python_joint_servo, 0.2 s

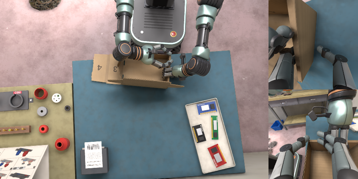R joints 25 -5 73 60 -96 8, 532 13 957, -7 90 -43, 100 6 -3, 20, tips 0 -19 145, 12 18 147, -12 19 147. L joints 39 -13 57 14 -93 -82, 600 28 883, 0 -40 -91, 1 91 -40, 21, tips 0 19 144, 12 -20 146, -12 -20 146. Torso joints 766. Base. Camera 877 -123 2161, -15 -1 -99, -7 100 0
right.servo_j([0.439, -0.092, 1.277, 1.056, -1.679, 0.146])
right.gripper.move(0.020)
right.move_thumb(0.000, -0.019, 0.145)
right.move_index(0.012, 0.018, 0.147)
right.move_middle(-0.012, 0.019, 0.147)
left.servo_j([0.674, -0.223, 0.998, 0.241, -1.629, -1.427])
left.gripper.move(0.021)
left.move_thumb(0.000, 0.019, 0.144)
left.move_index(0.012, -0.020, 0.146)
left.move_middle(-0.012, -0.020, 0.146)
torso.move(0.766)
base.move(0.000, 0.000, 0.000)

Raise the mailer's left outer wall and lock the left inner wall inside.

right.servo_j([0.443, -0.082, 1.305, 1.059, -1.705, 0.192])
right.gripper.move(0.027)
right.move_thumb(0.000, -0.019, 0.146)
right.move_index(0.012, 0.018, 0.146)
right.move_middle(-0.012, 0.031, 0.151)
left.servo_j([0.673, -0.217, 0.987, 0.244, -1.620, -1.430])
left.gripper.move(0.035)
left.move_thumb(0.000, 0.033, 0.147)
